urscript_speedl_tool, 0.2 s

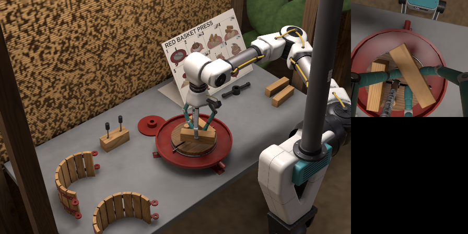R 64 1268 1349, 1 100 0, -93 1 -36, 33, tips 0 -21 198, 24 14 199, -18 8 198. Base. Camera 1422, -1 66 75, 100 1 0

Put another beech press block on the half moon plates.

speedl(in_tool([-0.092, 0.065, -0.003, 0.02, -0.03, 1.45]), a=5)
rq_move(229)
set_thumb([0.000, 0.000, 0.000])
set_index([0.000, 0.000, 0.000])
set_middle([0.000, 0.006, 0.000])
set_base([0.000, 0.000, 0.00])
